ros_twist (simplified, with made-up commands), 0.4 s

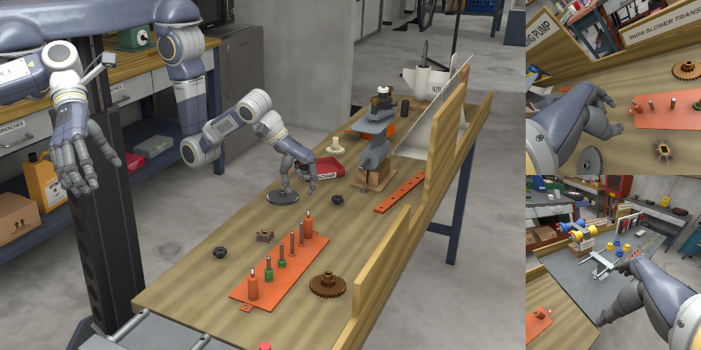R 443 -221 325, 41 23 -88, 64 -76 9, 96, tips 15 -12 123, 21 106 124, 4 106 125, -13 107 122, -28 104 102. L 470 265 118, 10 -11 -99, -74 -67 0, 22, tips 15 -21 125, 15 -72 126, 6 -44 74, -10 -40 66, -21 -39 59. Base. Camera 1270 -583 735, -66 60 -44, 68 73 -2

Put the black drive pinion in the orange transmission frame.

right_twist: {linear: {x: 0.000, y: 0.000, z: 0.000}, angular: {x: 0.00, y: 0.00, z: 0.00}}
right_gripper: {position: 0.096}
right_thumb: {thumb_x: 0.000, thumb_y: 0.000, thumb_z: 0.000}
right_index: {index_x: 0.000, index_y: 0.000, index_z: 0.000}
right_middle: {middle_x: 0.000, middle_y: 0.000, middle_z: 0.000}
right_ring: {ring_x: 0.000, ring_y: 0.000, ring_z: 0.000}
right_little: {little_x: 0.000, little_y: 0.000, little_z: 0.000}
left_twist: {linear: {x: -0.108, y: 0.212, z: -0.013}, angular: {x: 0.29, y: 0.20, z: -0.59}}
left_gripper: {position: 0.022}
left_thumb: {thumb_x: 0.000, thumb_y: 0.000, thumb_z: 0.000}
left_index: {index_x: 0.000, index_y: 0.000, index_z: 0.000}
left_middle: {middle_x: 0.000, middle_y: 0.000, middle_z: 0.000}
left_ring: {ring_x: 0.000, ring_y: 0.000, ring_z: 0.000}
left_little: {little_x: 0.000, little_y: 0.000, little_z: 0.000}
cmd_vel: {linear: {x: 0.000, y: 0.000}, angular: {z: 0.000}}
